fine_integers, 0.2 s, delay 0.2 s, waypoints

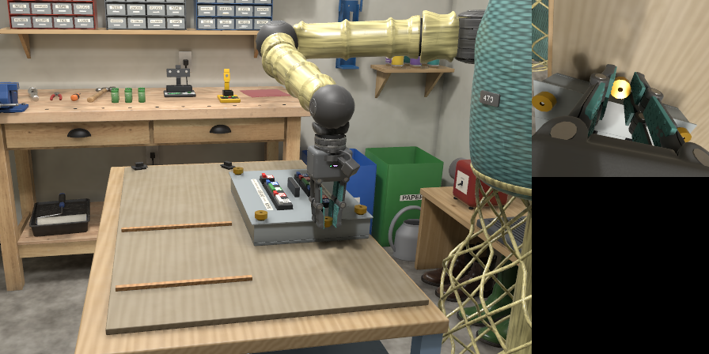R 580 11 88, 0 0 -100, 100 -10 0, 23. Base. Camera 1054 1020 528, -30 -90 -31, -95 31 2
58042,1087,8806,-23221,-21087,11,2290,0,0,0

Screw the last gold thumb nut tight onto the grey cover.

57886,612,10306,-23237,-21100,139,1338,-4,1,-2
